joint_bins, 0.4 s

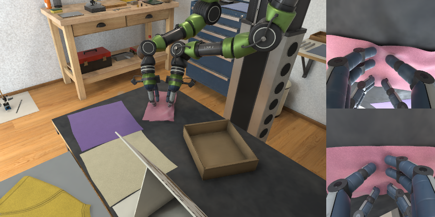R joints -1 -8 84 38 -65 117, 390 -148 20, -18 4 -98, -57 -82 7, 14, tips 0 -16 146, 12 15 147, -12 15 146. L joints -62 6 68 -36 -86 -53, 331 -107 20, 10 -16 -98, 57 82 -7, 15, tips 0 17 146, 12 -15 147, -12 -16 147. Torso joints 820. Base. Camera 826 645 617, -43 -70 -58, -86 51 1

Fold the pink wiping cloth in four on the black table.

128 128 125 129 130 127 36 128 126 128 128 130 128 128 130 128 128 129 126 128 130 129 35 128 129 128 128 126 128 128 127 128 128 128 128 128
